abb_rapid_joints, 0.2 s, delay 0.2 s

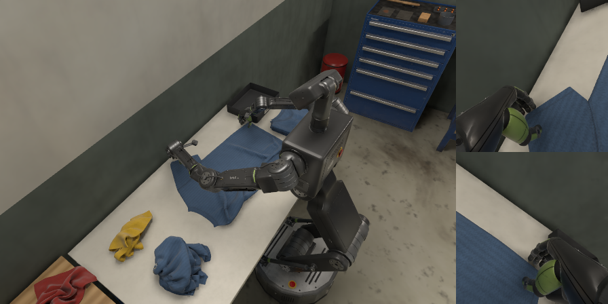R joints 41 45 -50 99 31 -69 49, 546 -252 45, 0 0 -100, 100 -8 0, 34, tips 14 23 124, 21 71 125, 4 72 125, -13 72 122, -28 74 109. L joints 62 20 -54 45 65 -52 -19, 682 180 45, 0 0 -100, -85 52 0, 34, tips 15 -22 124, 21 -71 126, 4 -71 125, -12 -72 122, -28 -74 110. Torso joints 437. Base. Camera -274 885 1294, 45 -52 -73, -80 -60 -6
T_ROB_R: MoveAbsJ [41.0,45.4,-50.5,98.7,31.2,-69.0,48.8], vmax, fine, tool0;
T_ROB_R: g_MoveTo 33.7;
T_ROB_R: Set_thumb [14.5,22.8,124.3];
T_ROB_R: Set_index [21.1,71.4,125.3];
T_ROB_R: Set_middle [4.0,71.6,125.0];
T_ROB_R: Set_ring [-12.6,72.2,121.6];
T_ROB_R: Set_little [-27.8,73.8,109.4];
T_ROB_L: MoveAbsJ [62.1,20.4,-53.8,44.8,65.3,-52.4,-18.9], vmax, fine, tool0;
T_ROB_L: g_MoveTo 33.6;
T_ROB_L: Set_thumb [14.7,-22.4,124.0];
T_ROB_L: Set_index [20.8,-70.8,125.5];
T_ROB_L: Set_middle [3.9,-71.2,125.2];
T_ROB_L: Set_ring [-12.4,-71.6,121.6];
T_ROB_L: Set_little [-28.0,-73.5,109.5];
Set_torso [437.4];
Set_base [0.0,0.0,0.0];

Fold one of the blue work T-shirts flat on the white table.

T_ROB_R: MoveAbsJ [39.5,44.7,-50.8,97.5,29.3,-67.4,49.9], vmax, fine, tool0;
T_ROB_R: g_MoveTo 33.9;
T_ROB_R: Set_thumb [14.7,22.9,124.3];
T_ROB_R: Set_index [21.1,71.0,125.2];
T_ROB_R: Set_middle [4.1,71.6,124.9];
T_ROB_R: Set_ring [-12.6,71.8,121.6];
T_ROB_R: Set_little [-27.8,74.0,109.4];
T_ROB_L: MoveAbsJ [61.5,18.6,-53.5,41.2,65.6,-50.4,-21.2], vmax, fine, tool0;
T_ROB_L: g_MoveTo 33.8;
T_ROB_L: Set_thumb [14.9,-22.9,124.0];
T_ROB_L: Set_index [20.8,-70.9,125.5];
T_ROB_L: Set_middle [3.9,-70.8,125.2];
T_ROB_L: Set_ring [-12.4,-71.7,121.6];
T_ROB_L: Set_little [-27.9,-73.3,109.5];
Set_base [-0.1,-0.1,0.0];
